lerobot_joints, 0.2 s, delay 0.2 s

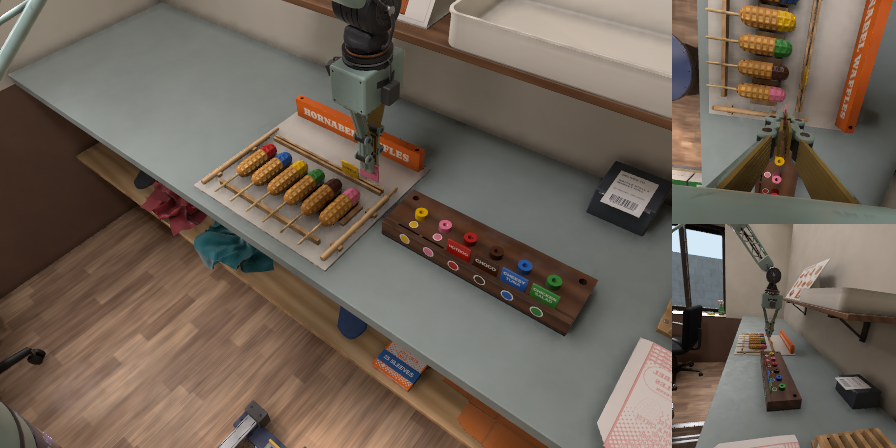R joints 4 49 90 1 41 -95, 893 -60 915, 0 1 -100, 100 0 0, 1. Torso joints 154. Camera 252 -576 1622, 48 47 -74, 65 -76 -7
{"j1.pos": 4.2, "j2.pos": 48.9, "j3.pos": 89.7, "j4.pos": 0.8, "j5.pos": 41.3, "j6.pos": -95.0, "grip.pos": 1, "t1.pos": 154.4}

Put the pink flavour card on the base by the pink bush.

{"j1.pos": 10.7, "j2.pos": 48.4, "j3.pos": 90.4, "j4.pos": -0.1, "j5.pos": 41.2, "j6.pos": -100.8, "grip.pos": 0, "t1.pos": 154.4}
